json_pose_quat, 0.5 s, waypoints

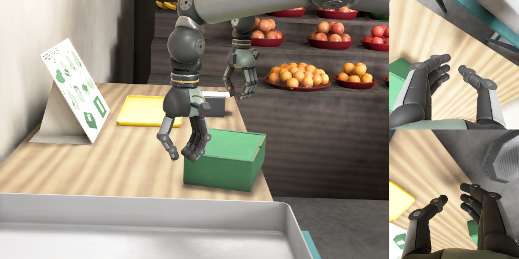R 581 -303 918, 1 1 -100, -90 44 0, 25, tips 0 -22 145, 23 20 147, 0 20 147, -23 20 147. L 643 374 920, 0 0 -100, 82 57 0, 16, tips 0 18 145, 23 -16 146, 0 -16 146, -23 -16 146. Base. Camera 441 1567 1309, 14 -95 -27, -99 -16 4
{"right": {"position": [0.581, -0.303, 0.918], "rotation": [0.004, -0.527, 0.850, 0.001], "gripper": 0.025, "thumb": [0.000, -0.022, 0.145], "index": [0.023, 0.020, 0.147], "middle": [0.000, 0.020, 0.147], "ring": [-0.023, 0.020, 0.147]}, "left": {"position": [0.643, 0.374, 0.920], "rotation": [0.000, 0.466, 0.885, -0.001], "gripper": 0.016, "thumb": [0.000, 0.018, 0.145], "index": [0.023, -0.016, 0.146], "middle": [0.000, -0.016, 0.146], "ring": [-0.023, -0.016, 0.146]}, "base": [0.000, 0.000, 0.000]}

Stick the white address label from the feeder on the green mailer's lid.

{"right": {"position": [0.582, -0.300, 0.919], "rotation": [0.003, -0.527, 0.850, 0.000], "index": [0.023, 0.021, 0.147], "middle": [0.000, 0.021, 0.147]}, "left": {"position": [0.644, 0.377, 0.917], "rotation": [0.000, 0.465, 0.885, -0.003], "index": [0.023, -0.016, 0.147]}, "base": [-0.002, 0.077, -0.164]}
